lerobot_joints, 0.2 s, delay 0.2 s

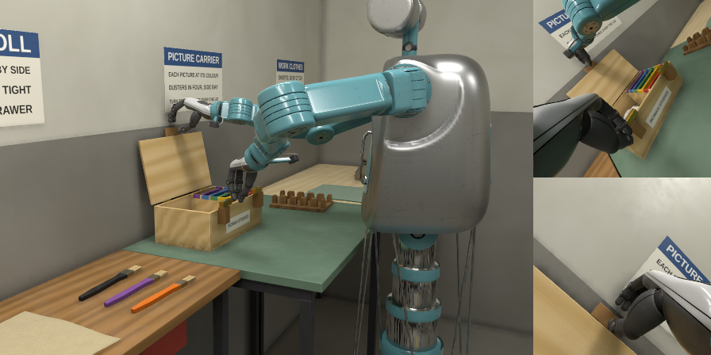R joints 68 2 -55 65 -27 -60 71, 738 -47 335, 76 -11 -64, 64 -9 77, 26, tips 15 26 124, 21 68 125, 4 67 125. L joints 87 53 -108 124 21 -41 71, 468 126 162, 22 -14 -97, -81 52 -26, 0, tips 15 -39 124, 21 -51 125, 4 -51 125. Torso joints 369. Base. Camera -2 1401 465, 29 -94 -18, -96 -29 1
{"right_j1.pos": 67.9, "right_j2.pos": 1.5, "right_j3.pos": -55.4, "right_j4.pos": 64.8, "right_j5.pos": -27.2, "right_j6.pos": -59.7, "right_j7.pos": 70.7, "right_grip.pos": 27, "right_thumb_x.pos": 14.9, "right_thumb_y.pos": 26.1, "right_thumb_z.pos": 124.5, "right_index_x.pos": 21.4, "right_index_y.pos": 67.5, "right_index_z.pos": 125.4, "right_middle_x.pos": 4.2, "right_middle_y.pos": 67.4, "right_middle_z.pos": 125.1, "left_j1.pos": 87.3, "left_j2.pos": 53.3, "left_j3.pos": -108.1, "left_j4.pos": 123.8, "left_j5.pos": 20.8, "left_j6.pos": -41.4, "left_j7.pos": 71.3, "left_grip.pos": 0, "left_thumb_x.pos": 15.3, "left_thumb_y.pos": -38.6, "left_thumb_z.pos": 124.3, "left_index_x.pos": 21.2, "left_index_y.pos": -50.9, "left_index_z.pos": 125.2, "left_middle_x.pos": 4.4, "left_middle_y.pos": -50.8, "left_middle_z.pos": 125.3, "t1.pos": 368.8, "forward.pos": 0.0, "left.pos": 0.0, "turn_left.pos": 0.0}

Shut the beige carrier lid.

{"right_j1.pos": 67.7, "right_j2.pos": 1.3, "right_j3.pos": -55.5, "right_j4.pos": 64.0, "right_j5.pos": -27.8, "right_j6.pos": -59.1, "right_j7.pos": 71.3, "right_grip.pos": 27, "right_thumb_x.pos": 15.0, "right_thumb_y.pos": 26.5, "right_thumb_z.pos": 124.3, "right_index_x.pos": 21.3, "right_index_y.pos": 67.0, "right_index_z.pos": 125.4, "right_middle_x.pos": 4.2, "right_middle_y.pos": 67.0, "right_middle_z.pos": 125.0, "left_j1.pos": 87.4, "left_j2.pos": 53.3, "left_j3.pos": -108.1, "left_j4.pos": 123.5, "left_j5.pos": 21.2, "left_j6.pos": -41.3, "left_j7.pos": 71.2, "left_grip.pos": 0, "left_thumb_x.pos": 18.2, "left_thumb_y.pos": -62.2, "left_thumb_z.pos": 114.5, "left_index_x.pos": 19.3, "left_index_y.pos": -35.3, "left_index_z.pos": 118.3, "left_middle_x.pos": 4.4, "left_middle_y.pos": -42.6, "left_middle_z.pos": 121.2, "t1.pos": 368.8, "forward.pos": 0.0, "left.pos": 0.0, "turn_left.pos": 0.0}
